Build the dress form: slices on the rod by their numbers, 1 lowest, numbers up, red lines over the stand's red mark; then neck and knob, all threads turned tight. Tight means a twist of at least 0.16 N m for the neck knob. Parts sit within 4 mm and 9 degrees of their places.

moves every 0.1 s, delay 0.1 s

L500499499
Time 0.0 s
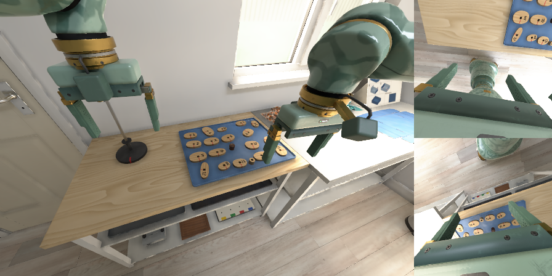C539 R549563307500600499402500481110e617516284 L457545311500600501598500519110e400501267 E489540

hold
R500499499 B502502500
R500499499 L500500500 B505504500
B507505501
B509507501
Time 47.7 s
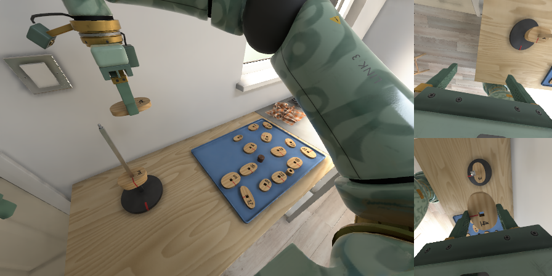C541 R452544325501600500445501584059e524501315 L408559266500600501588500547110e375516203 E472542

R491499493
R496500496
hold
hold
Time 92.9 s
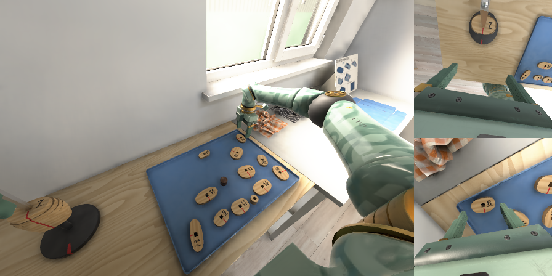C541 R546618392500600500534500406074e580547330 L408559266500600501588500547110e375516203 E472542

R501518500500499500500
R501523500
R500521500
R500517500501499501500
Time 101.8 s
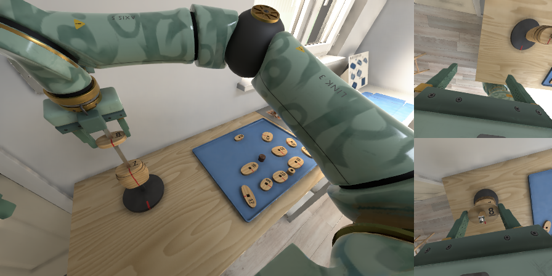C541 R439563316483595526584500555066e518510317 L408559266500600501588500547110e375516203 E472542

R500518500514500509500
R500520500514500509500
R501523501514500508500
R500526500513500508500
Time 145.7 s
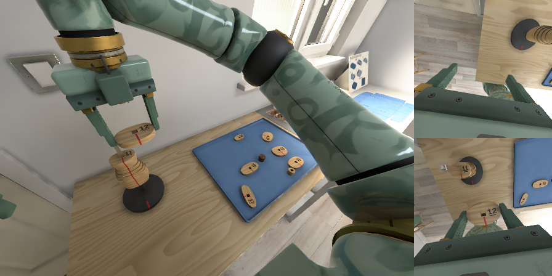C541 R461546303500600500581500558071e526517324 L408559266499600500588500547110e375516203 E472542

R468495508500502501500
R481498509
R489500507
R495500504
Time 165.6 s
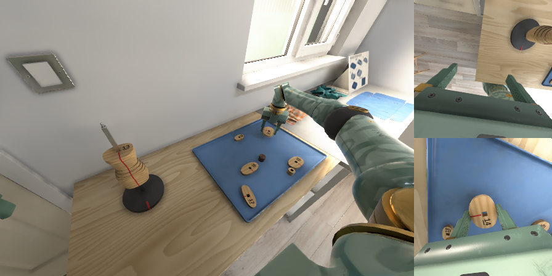C541 R580617395500600500591500459056e591554324 L408558266500600501588500547110e375516202 E472542

R462451479500479500500
R456454476499474500500
R453457474499471500500
R450460473499469501500
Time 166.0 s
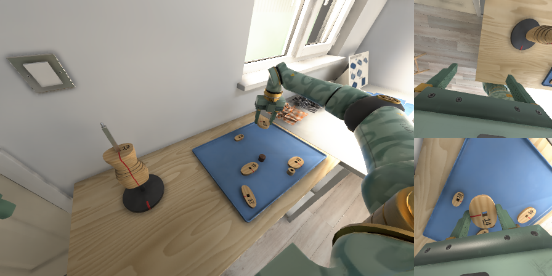C541 R564597386501600501600500491056e598546321 L408558266500600500588500547110e375516203 E472542

R449462473499467501500
R447464472499465500500
R447465471499464500500
R446467471499463500500
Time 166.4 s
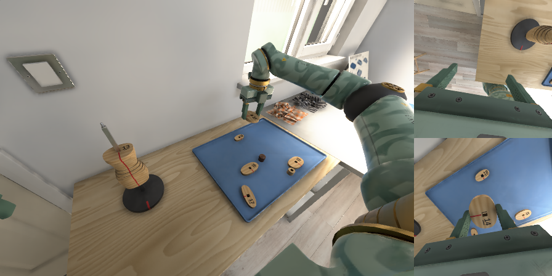C541 R543582374500600501593499538056e595539323 L408558266500600500588500547110e375516203 E472542

R445468471499462501500
R445469470499461501500
R445470470500461500500
R445471469500462500500
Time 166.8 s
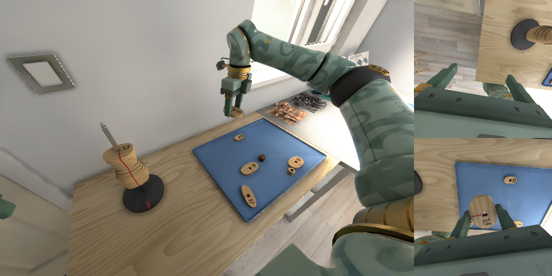C541 R521569362500600500559500581056e584532328 L408558266500600500588500547110e375516203 E472542

R444472469499463500500
R445474469499464501500
R444475469500465501500e454481502
R444476469500467501500e451483499
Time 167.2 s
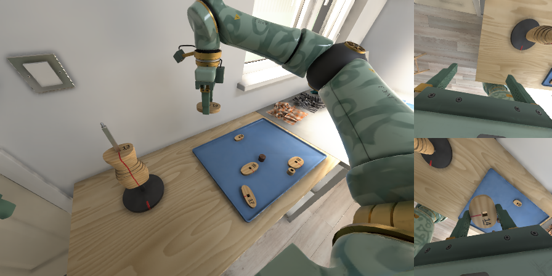C541 R498558349500600500509500600056e567522331 L408558266500600501588500547110e375516203 E472542

R444477468500469500500e447482495
R444479467500472500500
R444481467500474501500
R445483468500477501500
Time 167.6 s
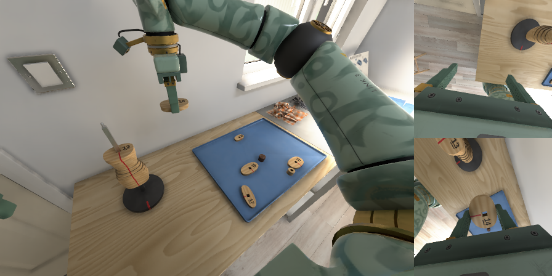C541 R474549336501600500466500594056e545515328 L408559266500600500588500547110e375516203 E472542

R448486469500482501500
R457491474500489501500
R469494481
R481497489
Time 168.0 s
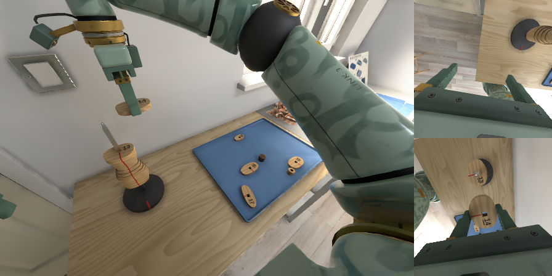C541 R454544324501600500445501584056e525509320 L408559266500600501588500547110e375516203 E472542

R489499494500500501500
R495500497
hold
hold
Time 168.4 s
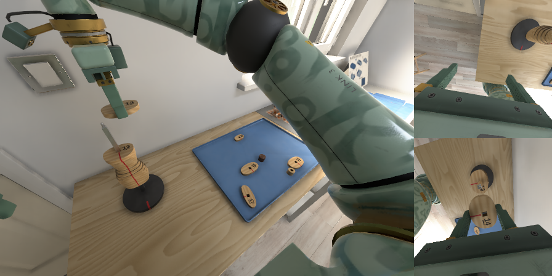C541 R449544322500600500445500583056e519508317 L408559266500600501588500547110e375516203 E472542

hold
hold
R492499494
R483499488
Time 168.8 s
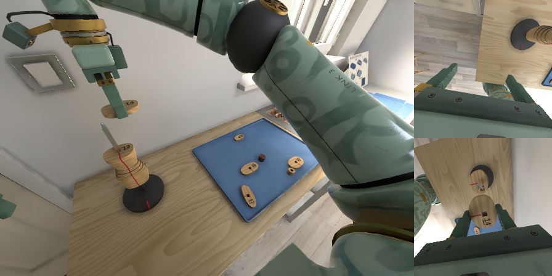C541 R449544322500600500445500583056e519508317 L408559266500600501588500547110e375516203 E472542

R478501484
R478503484
R484508489
R492514494
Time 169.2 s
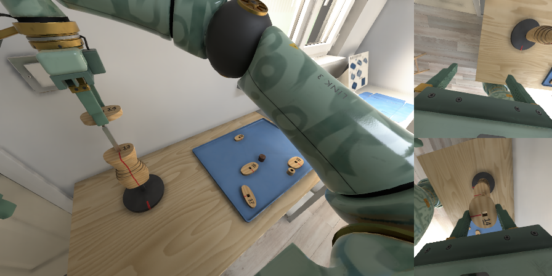C541 R440545316500600500445500583056e511508311 L408559266500600501588500547110e375516203 E472542

R498517498
R500517500e502514509
R500518500499499502500e505519512
R500520500497499505500e508520516
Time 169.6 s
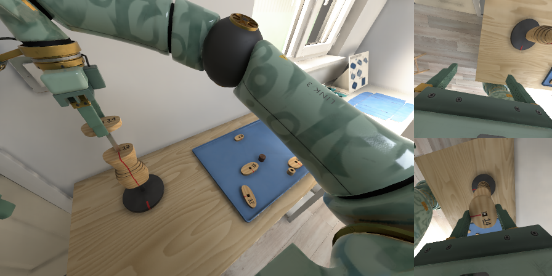C541 R439551314500600500445500583056e510512312 L408558265500600501588500547110e375516203 E472542

R500518499494500509500e516524520
R500518499492500513500e521532524
R500517499490500515500
R500517499490500515500
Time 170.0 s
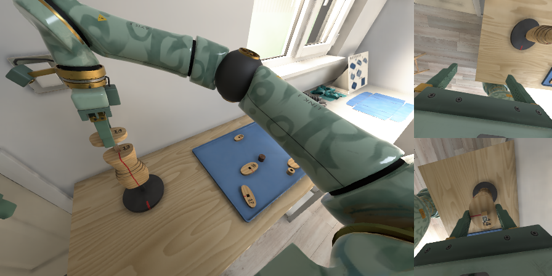C541 R439560314485598490444500583056e515523321 L408559266500600501588500547110e375516203 E472542

R500516499490500515500
R500517498491500514500
R500516499493500511500
R500515499495500507509
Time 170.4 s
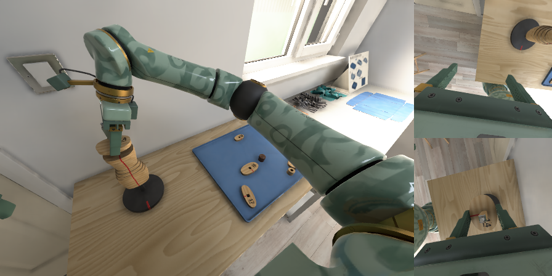C541 R439566314465591477445500583056e525539328 L408558266500600501588500547110e375516203 E472542

R500509499
hold
hold
hold
hold
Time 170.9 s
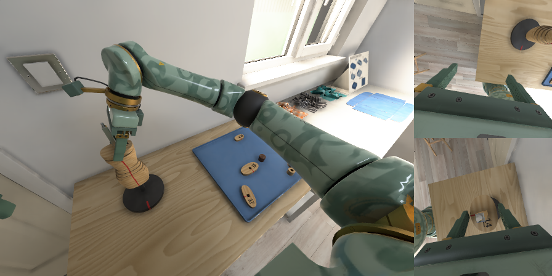C541 R439570314461588474445500583065e528546329 L408558266500600501588500547110e375516203 E472542

R509493505
R519486512
R533480521
R544478526500500500494
